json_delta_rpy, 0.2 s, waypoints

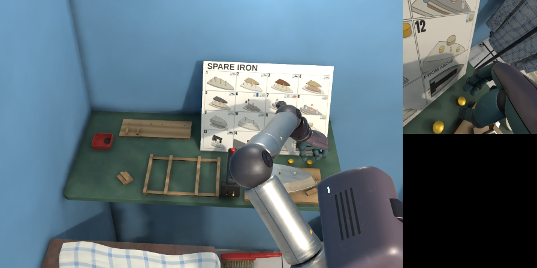R 415 -385 886, 0 0 -100, -41 -91 0, 26, tips 15 26 124, 24 67 125, 6 68 125, -10 41 66, -22 39 60. Base. Camera -202 623 2014, 56 -48 -67, -66 -75 0

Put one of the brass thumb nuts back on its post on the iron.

{"arm": {"position": {"x": 0.4, "y": -0.7, "z": -21.4}, "grip": 0.28, "thumb": {"thumb_x": 0.1, "thumb_y": -0.3, "thumb_z": 0.1}, "index": {"index_x": -0.5, "index_y": -0.7, "index_z": -0.5}, "middle": {"middle_x": 0.0, "middle_y": 0.2, "middle_z": 0.1}, "ring": {"ring_x": -0.2, "ring_y": 0.3, "ring_z": -0.6}, "little": {"little_x": 0.2, "little_y": 0.0, "little_z": 0.0}}, "base": {"forward": -0.3, "left": -0.1, "turn_left": 0.0}}
